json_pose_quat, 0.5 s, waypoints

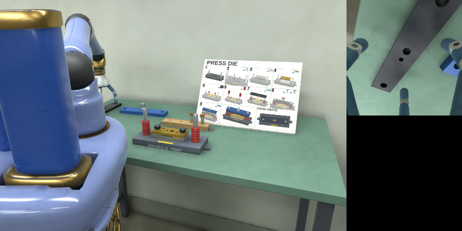R 660 111 46, -2 -1 -100, -38 -92 2, 124, tips 0 -70 147, 61 35 147, -61 35 146. Base. Camera -707 -299 469, 94 3 -34, 3 -100 -3
{"arm": {"position": [0.660, 0.111, 0.046], "rotation": [0.007, 0.981, -0.196, -0.009], "gripper": 0.124, "thumb": [0.000, -0.070, 0.147], "index": [0.061, 0.035, 0.147], "middle": [-0.061, 0.035, 0.146]}, "base": [0.000, 0.000, 0.000]}

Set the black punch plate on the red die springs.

{"arm": {"position": [0.661, 0.109, 0.014], "rotation": [0.003, 0.980, -0.199, -0.007], "thumb": [0.000, -0.069, 0.147], "index": [0.060, 0.036, 0.147], "middle": [-0.060, 0.035, 0.147]}}
